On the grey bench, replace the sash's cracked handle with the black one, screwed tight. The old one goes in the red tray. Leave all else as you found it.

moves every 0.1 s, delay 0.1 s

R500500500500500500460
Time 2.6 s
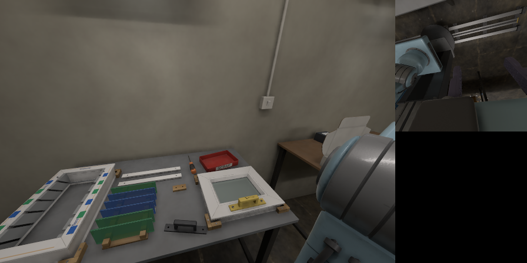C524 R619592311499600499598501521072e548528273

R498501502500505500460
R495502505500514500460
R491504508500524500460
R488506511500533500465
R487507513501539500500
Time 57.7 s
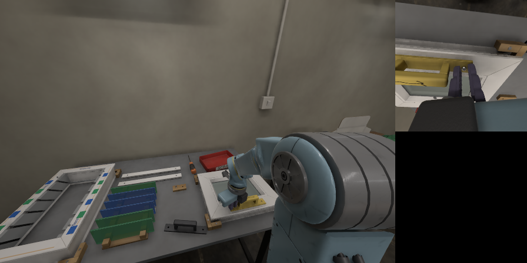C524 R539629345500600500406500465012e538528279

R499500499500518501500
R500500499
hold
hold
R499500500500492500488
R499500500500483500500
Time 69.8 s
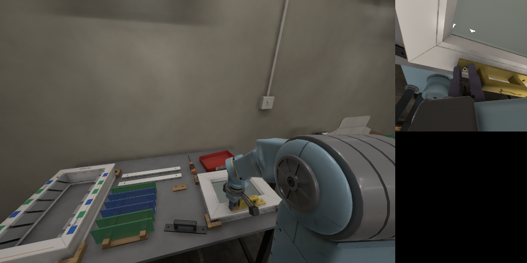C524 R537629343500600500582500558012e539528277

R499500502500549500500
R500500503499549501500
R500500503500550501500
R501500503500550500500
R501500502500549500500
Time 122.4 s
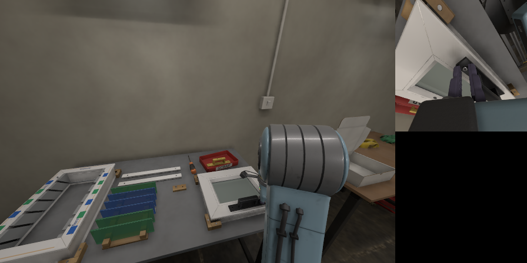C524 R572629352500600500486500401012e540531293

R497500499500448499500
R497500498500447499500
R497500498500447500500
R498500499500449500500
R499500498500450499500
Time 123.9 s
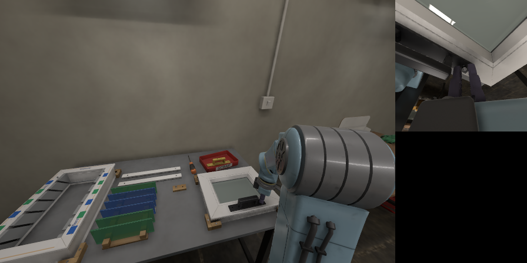C524 R571629350500600500539500592012e545530288

R503500499500452500500
R502500501500455500500
R500500502500464500500
R500500501500480500500
R500500501501493500500
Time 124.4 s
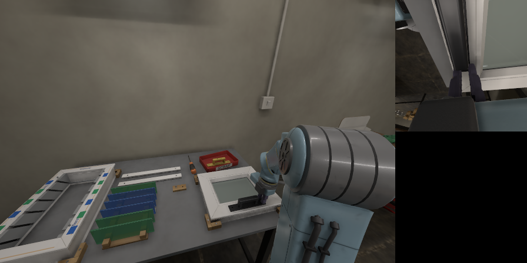C524 R571629350500600499467500594012e546530288

hold
R500500501500500500500
hold
hold
R500500501500507500487
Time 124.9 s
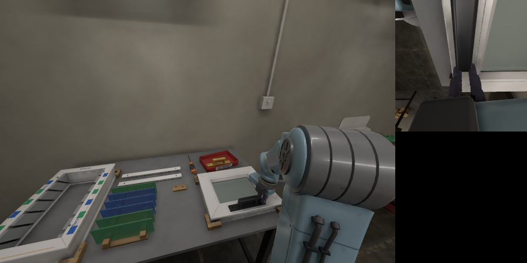C524 R571629350500600500460500592012e546530288

R499500501500517500500
R499500501500531500500
R498500500501544500500
R498500500501550500500
R498500501500551500500
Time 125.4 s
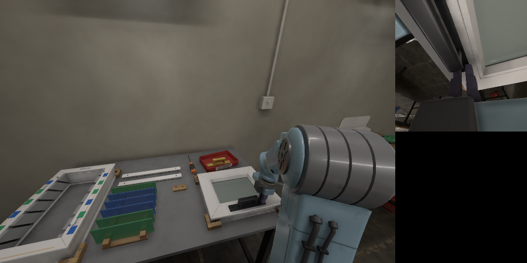C524 R571629350500600500503500600007e545530288

R498500501500551501500
R498500501500550501500
R498500501500549501500
R498500501500550500500
R499500501500551500500
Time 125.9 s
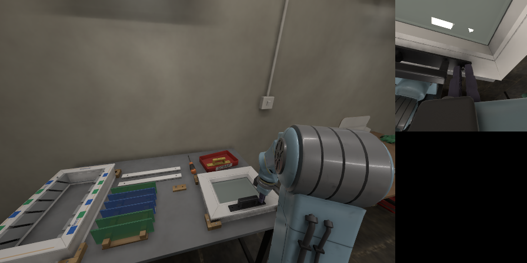C524 R570629350500600500583500556007e544530289

R499500501500551501500
R499500501500550501500
R499500501500550501500
R499500501500551501500
R500500501500551501500
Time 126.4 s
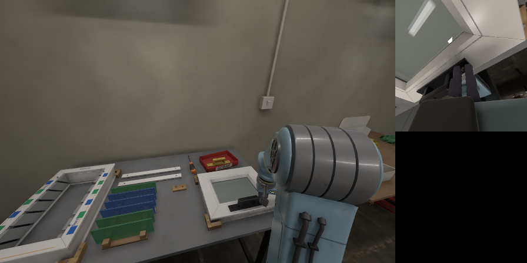C524 R570629351501600501590500456007e542530290

R500500501499551501500
R500500501500551501500
R500501501500553501500e493502504
R500501501500552501500
R500501500500553501500
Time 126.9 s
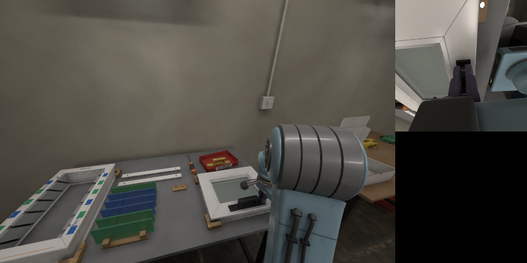C524 R571628352501600500523500403007e540531292

R500501500500553501500
R500501500501553501500
R500501500501552501500
R500501499501552501500
R500501499500552501500
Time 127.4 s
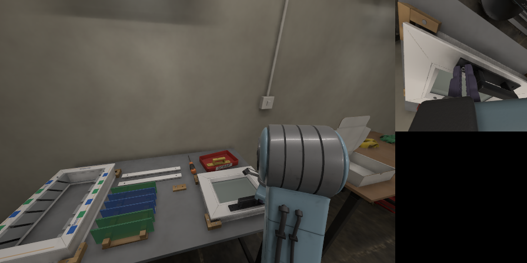C524 R572628351501600500431501428007e538531293

R500501499500546501500
R500501500501536501500
R499501500501519501500
hold
R499501501500501500500
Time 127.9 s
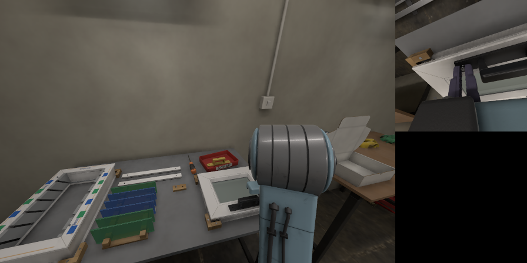C524 R572628351500600500400500492007e535531294

hold
hold
R500501501500492500510
R501501501500482500505
R501501502500467500500
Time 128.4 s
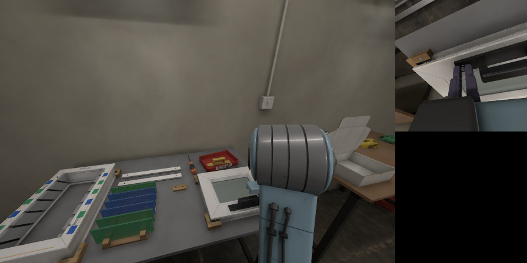C524 R572628351500600500401500489008e535531294

R501500503500455500500
R500500503500449500500
R499500502500447500500
R498500502500447500500
R497500501500448500500
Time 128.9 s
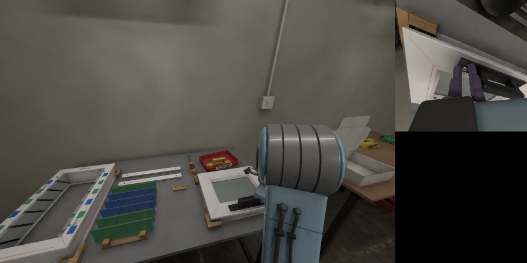C524 R572628352500600500448500415012e539531293

R497500500500447499500
R497500500500447499500
R497500500500448500500
R497500499500447500500
R498500498500448499500
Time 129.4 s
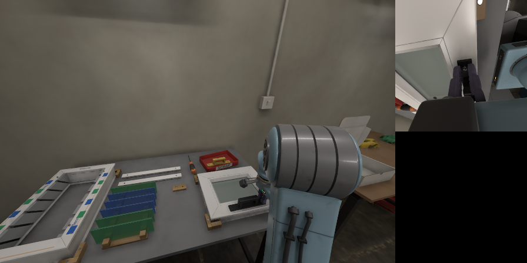C524 R571629352500600500544500410012e541531291

R498500498500449499500
R498500498500449500500
R499499498500450500500
R500499497500450499500
R500500497500450499500
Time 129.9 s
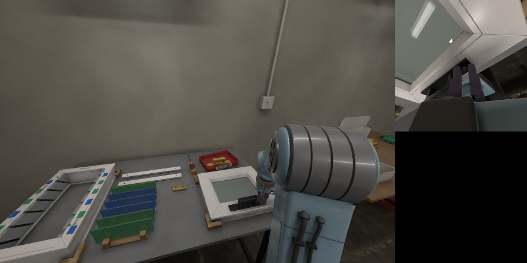C524 R570628351500600500599500486012e543530289

R500500497500450500500
R501500498500450500500
R502500498500449500500
R502500498500451499500
R502500498500452499500
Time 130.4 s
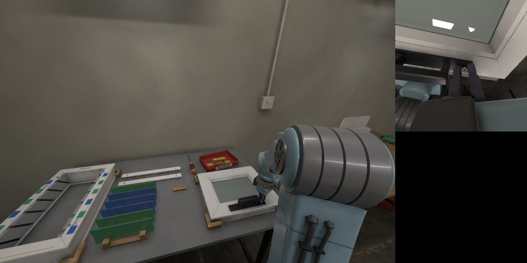C524 R570628350500600500569500572012e544530288

R502500498500451500500
R503500499500452500500
R503500500500452500500
R502500501500455500500
R501500502500464500500
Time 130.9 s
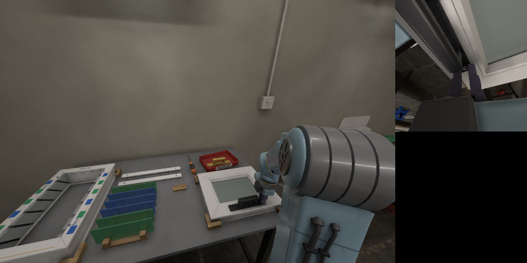C524 R571628349500600500494500600012e545530288

R500500501500480500500
R500500501500494500500
hold
hold
R500500500500507500488
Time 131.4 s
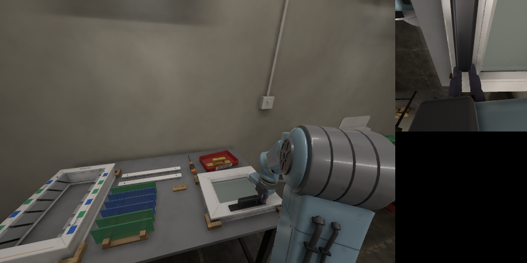C524 R572628350500600500461500592012e546530288

R499500500500516500500
R498500500500531500500
R498500500500544500500
R498500500500548501500
R498500500501550501500
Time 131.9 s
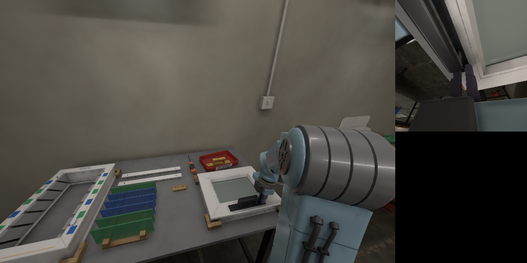C524 R571628350500600500504500600007e545530288

R498500500500551500500
R498500501500551500500
R498500501500551501500
R498500501500550501500
R499500501499551501500
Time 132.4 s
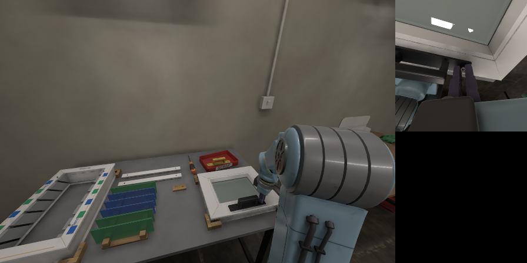C524 R570628350500600501583500555007e544530288

R499500501499551501500
R499500501500551501500
R499500501500550501500
R500500501500550501500
R500501501499551501500
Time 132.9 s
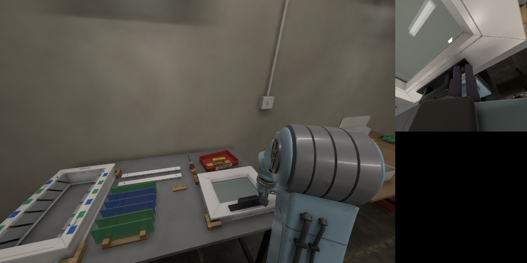C524 R570628351500600501589500455007e542530290

R500501501500551501500
R500501501500552501500e493501505
R501501501500552501500
R501501501500553501500
R501501500500553501500
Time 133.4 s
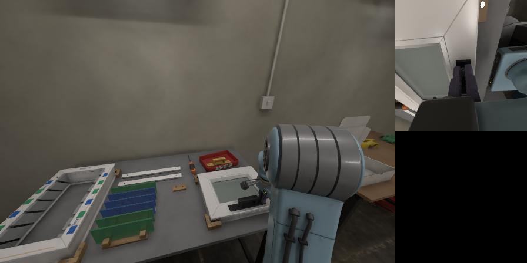C524 R571628352501600500523500403007e540531292

R501501500500553501500
R501501500500553501500
R501501499500552501500
R500501499500553501500
R500501499500552501500
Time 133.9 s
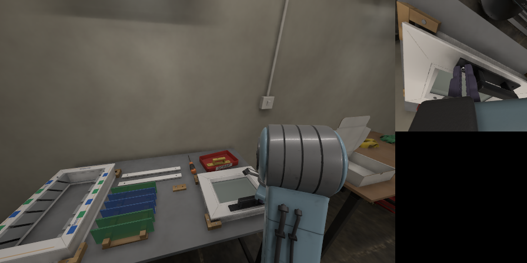C524 R572628351500600500424500435007e537531293

R500501499500546501500
R500501499500536500500
R500501500501520500500
hold
R500501500500500500500
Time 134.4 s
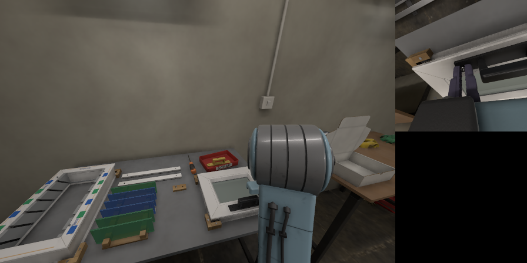C524 R572628351500600500400500493007e535532294

hold
hold
R500501501500493500510
R501501501500483500505
R501501502500467500500
R501500503500454500500
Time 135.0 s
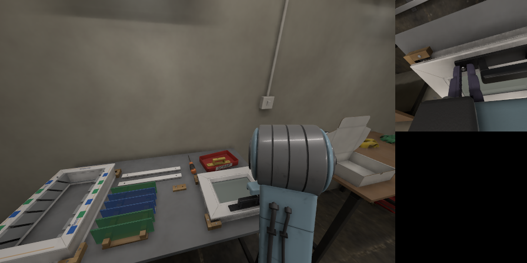C524 R572629351500600500403500476012e536531294

R500500503500447500500
R499500502500447499500
R498500502500448499500
R497500501500448500500
R497500500500448500500
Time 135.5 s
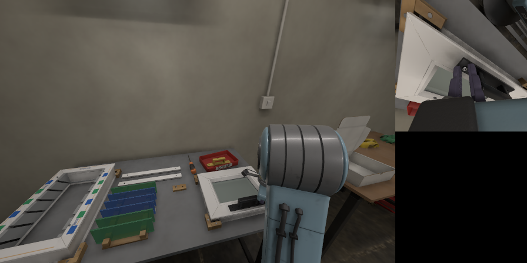C524 R572629352500600500458500409012e539531293

R497500500500448499500
R497500500500447499500
R498500499500447500500
R498500498500447500500
R498500498500448499500
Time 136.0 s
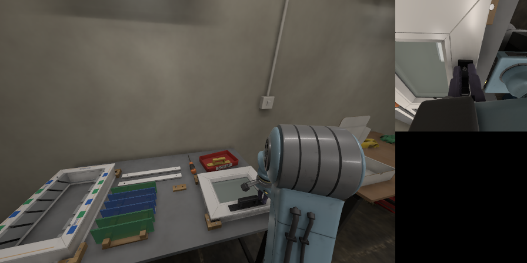C524 R571629352500600500552500415012e541531292

R498500498500450499500
R499500498500449500500
R500499497500449500500
R500499497500450499500
R500500497500450499500
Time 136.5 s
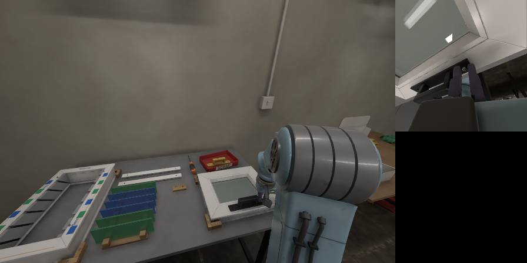C524 R570629351500600500600500504012e543530289

R501500498500449500500
R502500498500450500500
R502500498500450500500
R502500498500451499500
R502500499500452499500
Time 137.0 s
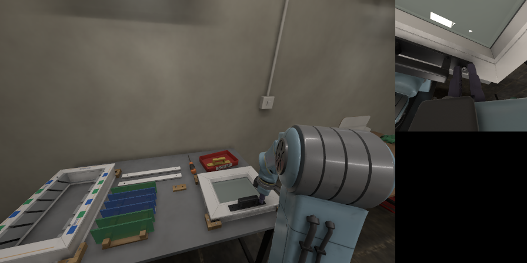C524 R570629350500600500562500579012e544530288

R502500499500452500500
R503500500500453500500
R502500501500457500500
R501500502500464500500
R500500501500479500500
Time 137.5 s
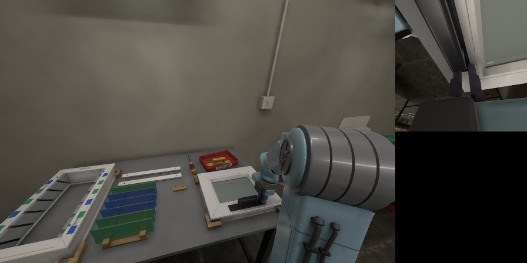C524 R571629350500600500472500596012e546530288

hold
hold
R500500500500501500488
R500500500500507500500
R499500500500516500500
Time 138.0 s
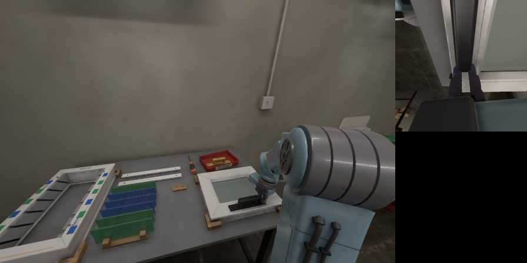C524 R572629350500600500461500592009e546530288

R499500500500531500500
R498500500500544501500
R498500500500550501500
R498500500500550500500
R498500500500550500500
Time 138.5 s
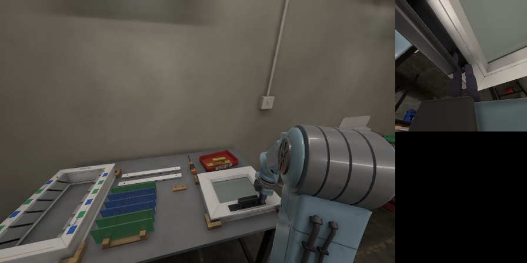C524 R571629350499600500522500597007e545530288

R498500501500550500500
R498500501500551501500
R499500501500550501500
R499501501500550501500
R499501501500550500500
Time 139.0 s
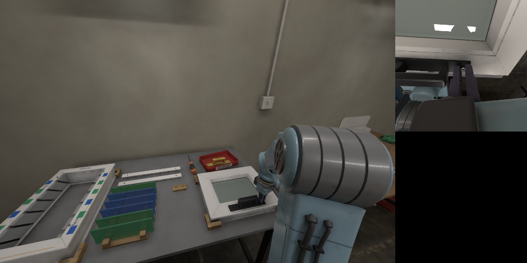C524 R570629351500600500593500538007e544530289

R499501501499551501500
R499501501499550501500
R500501501500550501500
R500501501500551501500
R500501501500550501500
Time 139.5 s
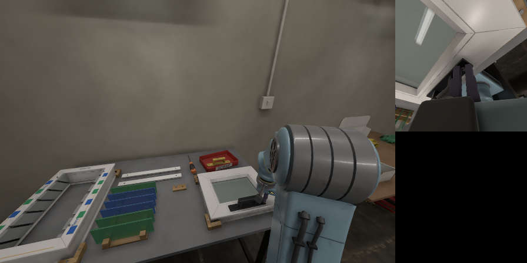C524 R571629351500600501579500439007e542530290

R500501501500551501500
R500501501500552501500
R500501500500553501500
R501501500500554502500e493501505
R501501500500553502500
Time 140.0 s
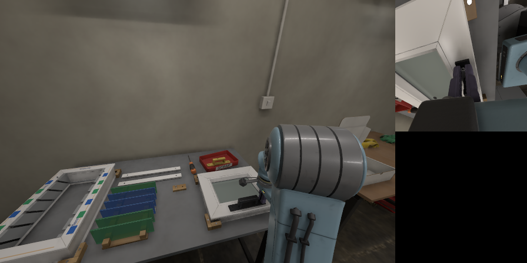C524 R571629352501600500493500400007e540531292

R500501500500552501500
R500501499500552500500
R500501499500554501500
R500501499500551501500
R500501499500545501500
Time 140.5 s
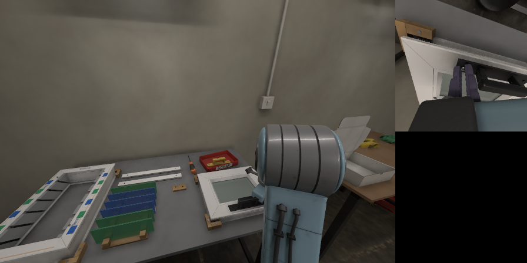C524 R572629351500600500413500452007e537531294

R500501499500536500500
R500501500500520500500
R500501500501506500500
hold
hold
